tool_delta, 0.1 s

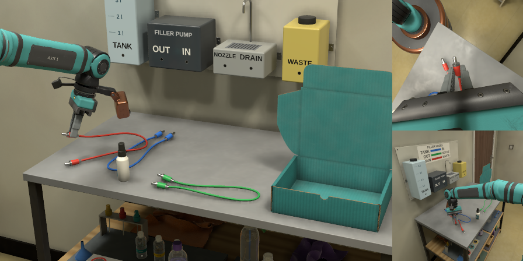R -391 723 1817, -32 93 -16, -37 3 93, 14. Base. Camera 809, -1 37 93, 100 2 0

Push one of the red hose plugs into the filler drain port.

R480508453490479525486 B500500500
